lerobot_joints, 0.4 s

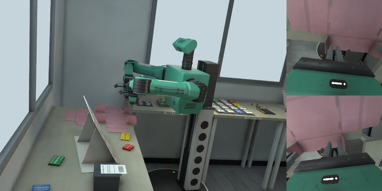R joints 90 56 -98 133 -95 84 -95, 413 -214 87, 0 0 -100, -12 -99 0, 19. L joints 96 11 -102 114 90 -78 92, 415 -53 88, 2 0 -100, -19 -98 -1, 9. Torso joints 577. Base. Camera 941 1789 737, -30 -92 -26, -95 28 12
{"right_j1.pos": 89.9, "right_j2.pos": 55.6, "right_j3.pos": -97.5, "right_j4.pos": 133.1, "right_j5.pos": -95.3, "right_j6.pos": 84.4, "right_j7.pos": -95.2, "right_grip.pos": 18, "left_j1.pos": 96.1, "left_j2.pos": 10.8, "left_j3.pos": -101.8, "left_j4.pos": 113.9, "left_j5.pos": 89.8, "left_j6.pos": -78.2, "left_j7.pos": 91.5, "left_grip.pos": 8, "t1.pos": 576.5, "forward.pos": 0.0, "left.pos": 0.0, "turn_left.pos": 0.0}

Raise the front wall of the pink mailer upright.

{"right_j1.pos": 87.7, "right_j2.pos": 51.9, "right_j3.pos": -97.0, "right_j4.pos": 119.8, "right_j5.pos": -95.5, "right_j6.pos": 82.4, "right_j7.pos": -104.6, "right_grip.pos": 41, "left_j1.pos": 98.5, "left_j2.pos": 8.8, "left_j3.pos": -102.9, "left_j4.pos": 118.5, "left_j5.pos": 85.5, "left_j6.pos": -78.3, "left_j7.pos": 81.4, "left_grip.pos": 18, "t1.pos": 576.0, "forward.pos": -0.1, "left.pos": 0.0, "turn_left.pos": 0.0}
